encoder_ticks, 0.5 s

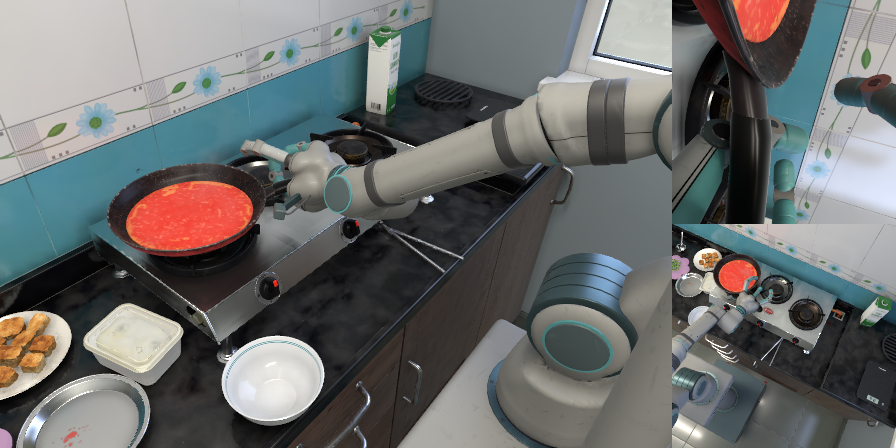R joints -8 -50 70 105 28 -24 -2, 608 -33 202, 97 -6 -23, 20 -37 91, 65, tips 0 12 160, 50 29 179, -50 29 179. Camera -23 537 696, 51 -62 -60, -77 -64 1
1957,1480,2847,3245,2362,1771,2025,65,0,12,160,50,29,179,-50,29,179

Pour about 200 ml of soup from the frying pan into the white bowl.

1963,1459,2861,3236,2352,1789,2129,68,0,15,153,49,29,179,-50,29,179
